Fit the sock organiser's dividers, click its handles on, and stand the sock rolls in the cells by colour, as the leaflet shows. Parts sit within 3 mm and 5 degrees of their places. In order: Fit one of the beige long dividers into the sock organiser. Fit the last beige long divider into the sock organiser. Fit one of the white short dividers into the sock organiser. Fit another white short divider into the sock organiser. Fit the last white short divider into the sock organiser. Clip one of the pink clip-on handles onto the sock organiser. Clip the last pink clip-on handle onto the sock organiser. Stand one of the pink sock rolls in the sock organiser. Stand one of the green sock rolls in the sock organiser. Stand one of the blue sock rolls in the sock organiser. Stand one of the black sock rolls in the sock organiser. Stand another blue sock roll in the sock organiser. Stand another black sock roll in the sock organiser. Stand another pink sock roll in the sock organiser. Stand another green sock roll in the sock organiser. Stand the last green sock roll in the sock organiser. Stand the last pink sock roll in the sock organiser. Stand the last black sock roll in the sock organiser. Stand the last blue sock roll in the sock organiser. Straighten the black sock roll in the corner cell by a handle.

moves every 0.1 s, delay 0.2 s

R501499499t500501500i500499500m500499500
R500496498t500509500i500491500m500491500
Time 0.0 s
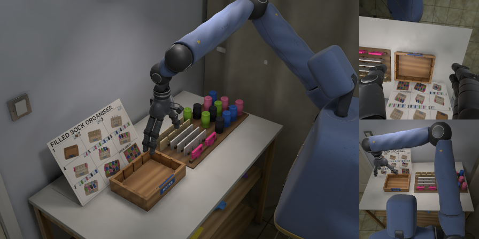C533 R489706545499600500445500417152t500408677i515590678m485590678e575603616

R500493498t500512500i500488500m500488500
R501493498t500511499i500489499m500489499
R501496499t500508499i500490499m500490499
Rt500506500i500489500m500489500
R500499499t500506500i500488500m500488500
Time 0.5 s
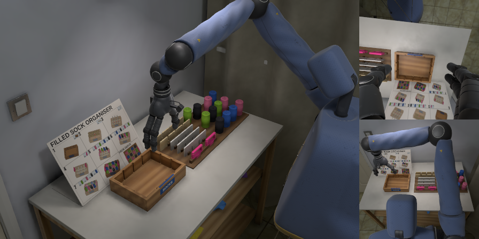C533 R489704545499600500445499417133t500421677i515577678m485577678e576602615

Rt500506500i500488500m500488500
Rt500507500i500488500m500488500
R501499498t500508500i500488500m500488500
R501498497t500509500i500488500m500488500
Rt500509500i500488500m500488500
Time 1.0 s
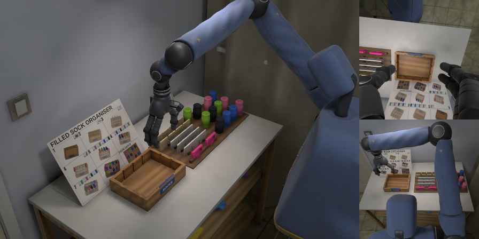C533 R489704545499600500445499417105t500431677i515558678m485558678e576602615

Rt500509500i500488500m500488500
Rt500510500i500488500m500488500
Rt500510500i500488500m500488500
Rt500511500i500488500m500488500
Rt500512500i500488500m500488500
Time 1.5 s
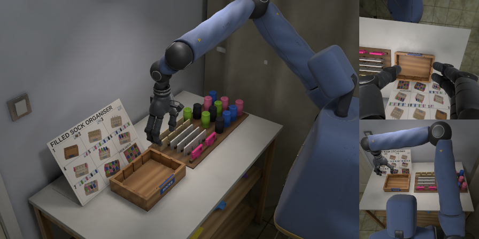C533 R489704545499600500445499417072t500446677i515540678m485540678e576602615

R501498498t500512500i500488500m500488500
R501494498t500512500i500488500m500488500e499495499
R501487499t500512500i500495500m500495500e499488500
R500479499t500513500i500495500m500495500e499482500
R500474499t500513500i500497500m500497500e499479499
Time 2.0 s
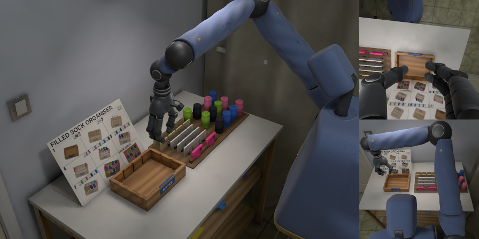C533 R489702545499600500445500417036t500464677i515522678m485522678e576601615

R500472498t500502499e500478498
R501476498t500506498i500493498m500493498e499480499
R501480499t500511495i500489496m500489496e498482500
R500480499t500504500i500501500m500501500e498482500
R500479499t500498502i500504502m500504502e498481500
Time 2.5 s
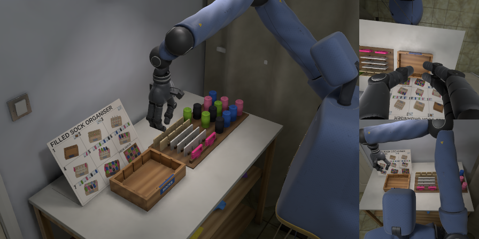C533 R490690545499600500445499417017t500477675i515516677m485516677e577590614

R501478498t500499501i500501501m500501501e498480500
R501477498t500507498i500494498m500494498e498480500
R501478498t500501500i500502500m500502500e498480500
R501481499t500498502e497481501
R500485499t500496502e496483502
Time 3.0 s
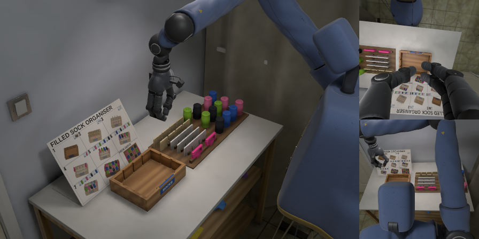C533 R489678545499600500445499417007t500484674i515513676m485513676e577577614

R500491499e496490501
hold
hold
hold
hold
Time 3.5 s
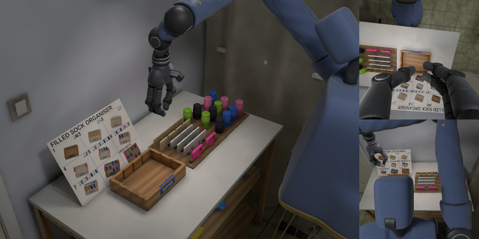C533 R489674545500600500445500417016t500480676i515518678m485518678e576572615

hold
B500504497
B499515491
B498528483
B497540475
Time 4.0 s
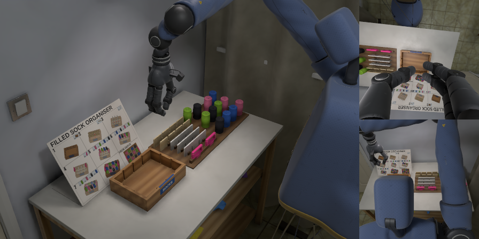C533 R489674545499600499444499417016t500480676i515518678m485518678e576572613

B496550469
B496559465
B496564461
B497565460
B497564461
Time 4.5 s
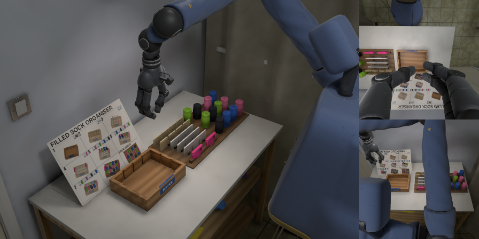C533 R480674540499600500436500423016t500480676i515518678m485518678e574572601

B496560464
B496553468
B497542475
B498530482
B499516491
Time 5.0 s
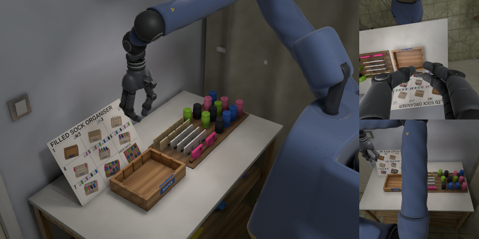C533 R469674535500600500427500432016t500480676i515518678m485518678e570572585

hold
hold
hold
hold
hold
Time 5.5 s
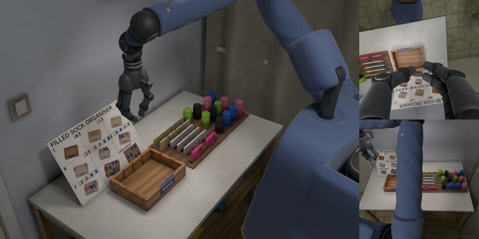C533 R467674536499600500425499434016t500480676i515518678m485518678e569572581

hold
hold
hold
R503499508
R505499519500499500500
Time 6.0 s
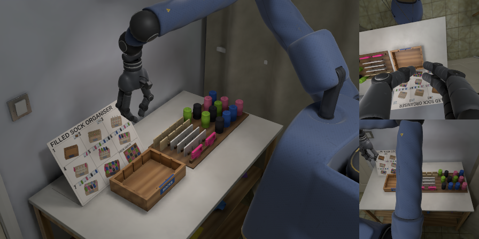C533 R467674535499600500425500434016t500480676i515518678m485518678e569572580

R508499534500496500500
R511499544500493500500
R513499551500489500500e523497518
R513499553500485500500e524495515
R513498553501483500500
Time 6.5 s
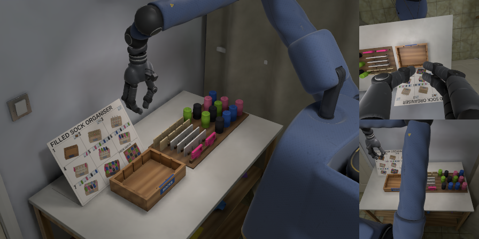C533 R471674551499600500430499429016t500480676i515518678m485518678e575572587

R512498552501482500500
R512498552501481500500
R512499553500481500500e517497509
R513499553500482500500e516496507
R513500553501482500500
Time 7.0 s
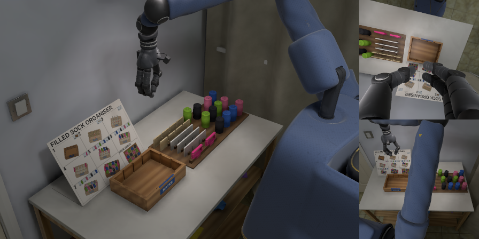C533 R477674580499600499456499410016t500480676i515518678m485518678e587570595

R512502552501481500500
R512505552501481500500
R512511551501482500500
R511516550501482501500e505515520
R511523546501482501500e504526530
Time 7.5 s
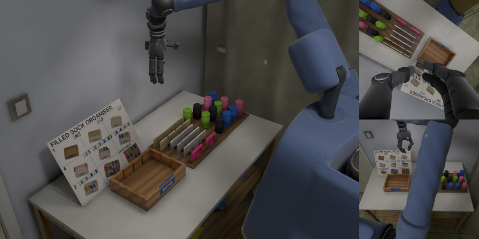C533 R484676609500600499489499401016t500480676i515518678m485518678e595569599

R511529544501481500500e502530532
R509535540501481500500e499528527
R508539535501482500500e499531528
R507543529501482500500e499534528
R507547525501482500500e499539530
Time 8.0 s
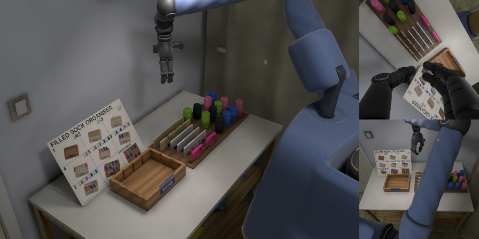C533 R489691633500600499523499403016t500480676i515518678m485518678e598580612

R505550521501481500500e497537525
R504551518501481501500e497539525
R503551514501481501500e497540524
R503552511501482501500e497544524
R503554509501482500500e496545522
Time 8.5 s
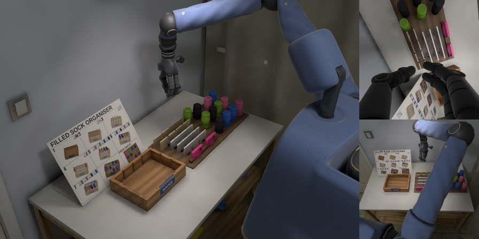C533 R492717646500600499554499416016t500480676i515518678m485518678e598597625

R502555506501482500500e494542518
R501553504500484501500e495544518
R501552502500487501500e495542515
R501546501501492501500e494536511
R500537499501495501500e493526506
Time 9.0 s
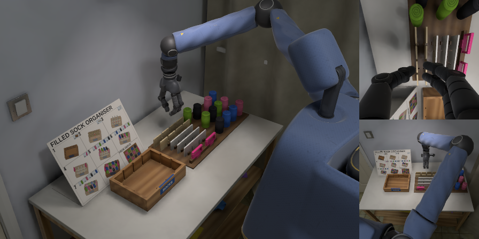C533 R493746650500600499577499436016t500480676i515518678m485518678e596619636

R500523498
R500512498
R501504499
R501501499
hold
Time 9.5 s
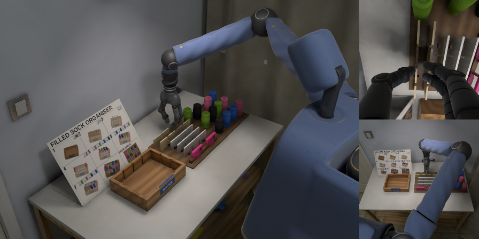C533 R493761651500600500581500442016t500480676i515518678m485518678e594630639

hold
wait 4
R496504500
R492510501
R493516500
R496518500t500504500i500497500m500497500
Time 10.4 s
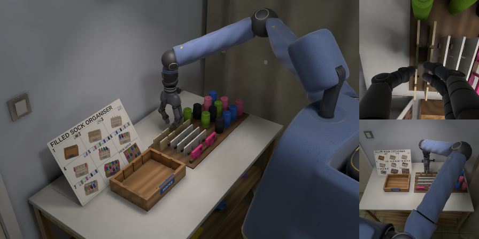C533 R493762651499600500581501441016t500480676i515518678m485518678e593631639

R499515499t500505500i500496500m500496500
R500508499
R500502498t500505500i500496500m500496500
Rt500505500i500496500m500496500
R500499498t500505500i500496500m500496500
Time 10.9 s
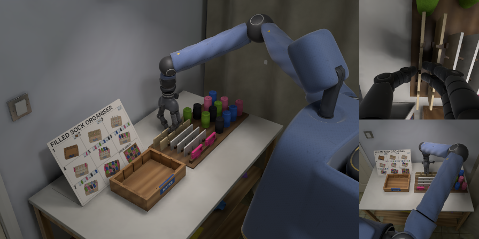C533 R491770652500600500581500441008t500484676i515515678m485515678e590636639

Rt500501500i500501500m500501500
R500498499t500505497i500497498m500497498
R500489499t500510495i500492497m500492497
R499478498t500513494i500489496m500489496
R497463491
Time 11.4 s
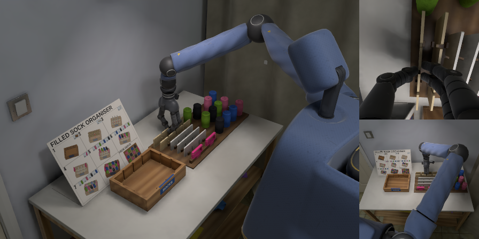C533 R491770651500600500581500441003t500488677i515513678m485513678e590636639

R495456482500500499500t500513494i500490496m500490496e497475491
R490460468
R485470456501500499500
R483481448
R482488446501500499500
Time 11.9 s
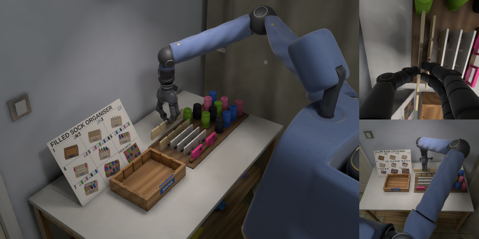C533 R488752642500600500581500441000t500489676i515512677m485512677e589624635

R482494445e473497485
R482497445500500499500e472499484
R482498445500500499500e471501483
R482499444
R481498444
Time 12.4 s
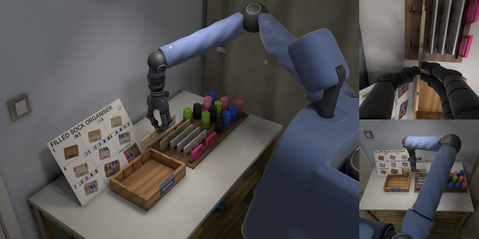C533 R479748617501600502581501441000t500489676i515512677m485512677e580621629

R482499445501500499500
R482499445
R482500446e469503477
R484501452e473503479
R488502461
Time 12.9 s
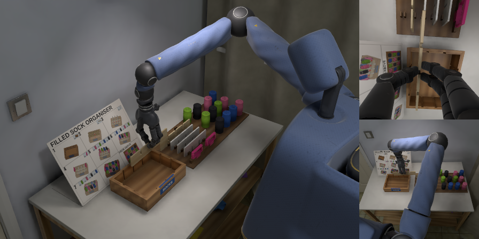C533 R469748586502600503581500441000t500489676i515512677m485512677e561622616

R492503474
R496503486
hold
R500500498
hold
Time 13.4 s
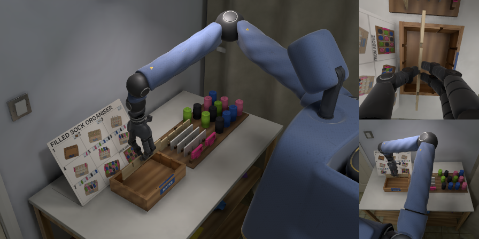C533 R464750572502600503581500441000t500489676i515512677m485512677e555623611

hold
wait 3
R500503497499499499500
R501508496498499498500
R501508497499500498500
R500506499
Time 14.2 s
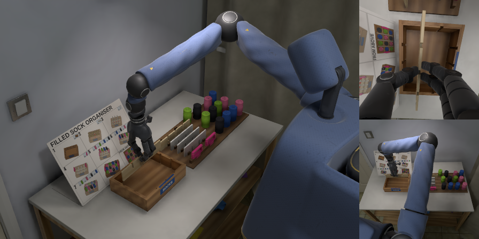C533 R464751571503600502581499442000t500489676i515512677m485512677e554624611

R500506499
R500508498
R499505497
R498502496
R499503497
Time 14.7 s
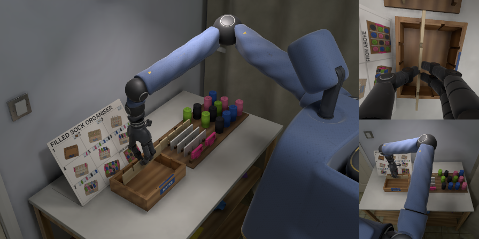C533 R464756571504600501581497442000t500489676i515512677m485512677e553628611

R500507498
R501510500498500501500
R501513501498500502500
R501515501498500502500
R501516499
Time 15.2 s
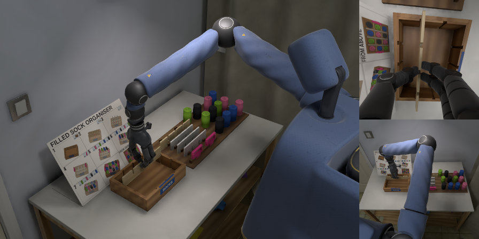C533 R464759571504600501581497442000t500489676i515512677m485512677e552630612

R501516499499500501500
R500515499
R500511500e496508499
R500506499
hold
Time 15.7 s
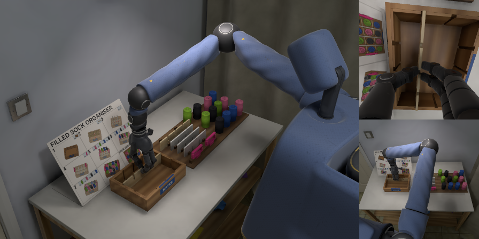C533 R464768571502600498581497442000t500489676i515512677m485512677e553637615

hold
hold
Rt500509496i500492497m500492497
Rt500503499i500497499m500497499
Rt500499500i500501500m500501500
R500497499t500498500i500502500m500502500
